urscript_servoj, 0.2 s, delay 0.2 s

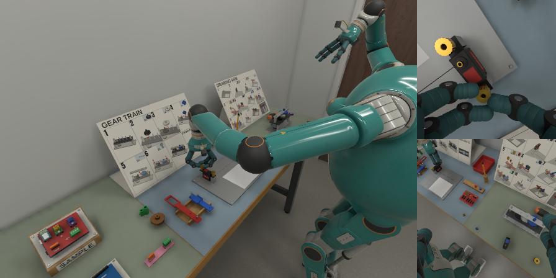R joints 66 91 13 136 -56 90 -48, 287 -199 406, 45 44 -78, 61 -79 -9, 126, tips 0 -75 146, 12 74 147, -12 74 147. L joints 59 68 -43 83 -101 91 76, 513 401 47, -1 0 -100, 62 79 0, 0, tips 0 10 129, 12 -15 131, -12 0 127. Torso joints 466. Base. Camera 30 897 589, 57 -64 -51, -76 -65 -2
servoj([1.1467, 1.5949, 0.2242, 2.3798, -0.9818, 1.5703, -0.8363]) # right
rq_move(0) # right
set_thumb([0.000, -0.075, 0.146]) # right
set_index([0.012, 0.074, 0.147]) # right
set_middle([-0.012, 0.074, 0.147]) # right
servoj([1.0368, 1.1877, -0.7428, 1.4407, -1.7681, 1.5920, 1.3218]) # left
rq_move(255) # left
set_thumb([0.000, 0.010, 0.129]) # left
set_index([0.012, -0.015, 0.131]) # left
set_middle([-0.012, 0.000, 0.127]) # left
set_torso([0.466])
set_base([0.000, 0.000, 0.0000])

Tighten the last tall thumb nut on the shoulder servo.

servoj([1.1441, 1.5940, 0.2284, 2.3800, -0.9813, 1.5718, -0.8359]) # right
servoj([1.0420, 1.1854, -0.7480, 1.4358, -1.7669, 1.5954, 1.2787]) # left
set_thumb([0.000, -0.002, 0.122]) # left
set_index([0.012, -0.002, 0.124]) # left
set_middle([-0.012, 0.003, 0.125]) # left
set_base([0.000, 0.000, 0.0001])
